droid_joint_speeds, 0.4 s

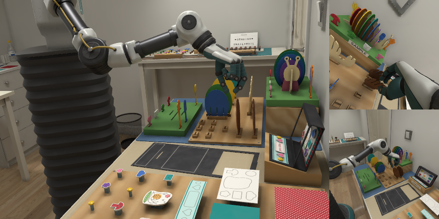R joints 22 37 80 14 -68 22, 525 -552 140, 1 -13 -99, 87 -48 7, 12, tips 15 33 125, 24 61 125, 6 60 125, -10 40 66, -21 39 59. Torso joints 456. Base. Camera 230 -1397 383, 10 94 -31, 99 -14 -9

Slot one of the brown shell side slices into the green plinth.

[0.08, 0.01, -0.20, 0.11, 0.15, -0.19, 0.88, 0.000, 0.000, 0.000, 0.000, 0.000, 0.000, 0.000, 0.000, 0.000, 0.000, 0.000, 0.000, 0.000, 0.000, 0.000, 0.000, 0.000, 0.000, 0.000]
